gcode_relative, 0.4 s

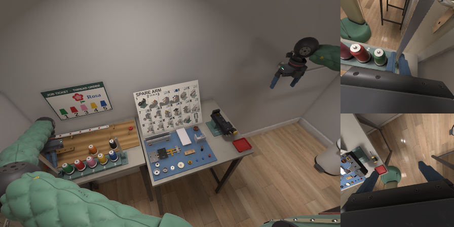R 753 -341 1190, 0 0 -100, 0 -100 0, 110. L 565 898 955, -77 -15 -62, -19 98 1, 11. Base. Camera 125 361 1722, 68 -9 -73, -13 -99 0

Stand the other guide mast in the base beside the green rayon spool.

T1 G91 G1 X1.2 Y0.0 Z-0.8
T2 G91 G1 X1.6 Y0.1 Z-1.1 A0.0 B0.0 C0.0 S0.3
